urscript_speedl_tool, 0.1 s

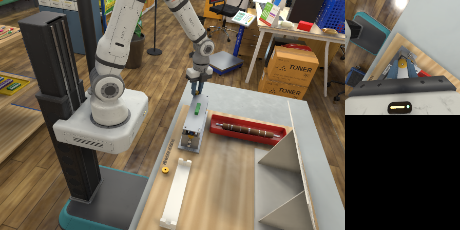R 157 595 917, 1 100 0, 89 -1 45, 23. Base. Camera 733, 5 63 78, 100 -7 0

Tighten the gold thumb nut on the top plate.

speedl(in_tool([0.000, 0.000, 0.000, -0.04, -0.03, 0.89]), a=5)
rq_move(220)
set_base([0.000, 0.000, 0.00])
